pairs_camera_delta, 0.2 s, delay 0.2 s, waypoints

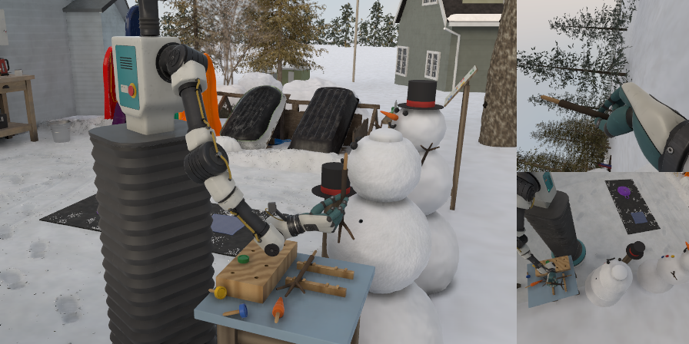R 244 80 1400, 73 -65 21, 55 38 -75, 2, tips 15 34 124, 16 58 126, 7 45 63, -10 42 56, -22 42 51. Base. Camera 1451, 0 -96 -28

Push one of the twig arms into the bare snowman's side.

position x=+2 y=-11 z=+5 rotation rx=+10.3 ry=+1.6 rz=-3.6 grip=-2 thumb thumb_x=+1 thumb_y=+17 thumb_z=-6 index index_x=+3 index_y=-18 index_z=-7 middle middle_x=+0 middle_y=+0 middle_z=+0 ring ring_x=+0 ring_y=+0 ring_z=+0 little little_x=+0 little_y=+0 little_z=+0 | base forward=+0 left=+0 turn_left=+0.0
